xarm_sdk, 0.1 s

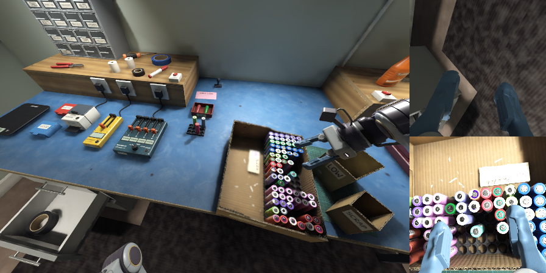R 446 -280 607, 7 57 -82, 99 -12 0, 55. L 134 121 102, 69 1 -72, -72 -1 -69, 36. Base. Head 0 50. Camera 237 0 932, 64 0 -77, 0 -100 0
right.set_servo_cartesian([445.7, -280.4, 607.2, -180.0, -35.0, 83.0])
right.set_gripper_position(648)
left.set_servo_cartesian([134.3, 121.0, 102.0, -136.1, -0.2, -89.0])
left.set_gripper_position(425)
base.move(0.0, 0.0, 0.0)
head.move(0.0, 50.0)

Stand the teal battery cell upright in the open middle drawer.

right.set_servo_cartesian([435.3, -285.2, 585.9, -180.0, -35.0, 84.3])
right.set_gripper_position(306)
left.set_servo_cartesian([134.1, 121.0, 102.0, -136.1, -0.2, -89.0])
